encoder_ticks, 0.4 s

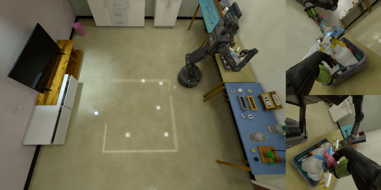R joints 60 49 -38 113 100 -91 -62, 418 -167 1077, 34 5 -94, -39 92 -9, 15, tips 15 33 125, 23 64 125, 6 62 125, -10 42 56, -22 42 51. L joints 68 61 -96 102 134 -31 -81, 423 149 882, 11 -31 -94, -14 94 -32, 27, tips 15 -26 124, 23 -68 125, 6 -68 125, -10 -40 66, -21 -39 60. Torso joints 460. Base. Camera -1014 -1508 2482, -1 38 -93, 100 7 2
2727,2608,1614,3335,3190,1011,1344,15,15,33,125,23,64,125,6,62,125,-10,42,56,-22,42,51,2822,2742,951,3213,3570,1694,1129,27,15,-26,124,23,-68,125,6,-68,125,-10,-40,66,-21,-39,60,460,0,0,2048

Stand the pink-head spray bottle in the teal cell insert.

2685,2583,1589,3333,3154,1041,1303,0,16,47,120,23,57,123,6,54,122,-10,43,56,-21,41,51,2821,2743,951,3214,3570,1694,1128,26,15,-26,125,23,-68,125,6,-67,125,-10,-41,66,-21,-39,59,460,0,0,2048
